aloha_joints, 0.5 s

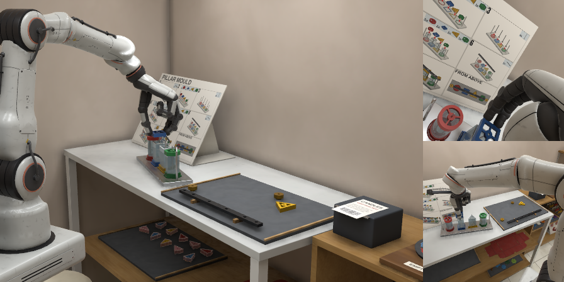R joints -5 3 104 -47 57 43, 635 -27 935, -1 0 -100, 79 -61 -1, 38, tips 21 34 177, 34 93 178, 9 93 178, -14 59 83, -31 58 75. Torso joints 340. Base. Camera -880 -1125 1350, 84 49 -24, 51 -86 0
[-0.079, 0.050, 1.819, -0.827, 1.002, 0.755, 0.28, 0.021, 0.034, 0.177, 0.034, 0.093, 0.178, 0.009, 0.093, 0.178, -0.014, 0.059, 0.083, -0.031, 0.058, 0.075, 0.340, 0.000, 0.000, 0.000]

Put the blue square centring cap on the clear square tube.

[-0.076, 0.048, 1.822, -0.824, 0.997, 0.754, 0.17, 0.022, 0.041, 0.175, 0.034, 0.090, 0.177, 0.009, 0.090, 0.177, -0.014, 0.059, 0.083, -0.030, 0.058, 0.075, 0.340, 0.000, 0.000, 0.000]
